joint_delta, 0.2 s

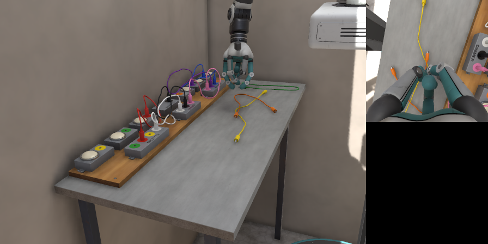R joints 25 43 120 33 36 -16, 421 -78 113, -9 40 -91, 76 -56 -32, 24, tips 0 21 114, -5 4 130, 10 13 147, 15 -17 85, -16 -5 146. Torso joints 884. Base. Camera 78 1074 473, 41 -83 -38, -91 -42 -5

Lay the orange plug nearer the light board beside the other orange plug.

R537558463526486492501t500502497i490501489m500500500r497501508l500500500
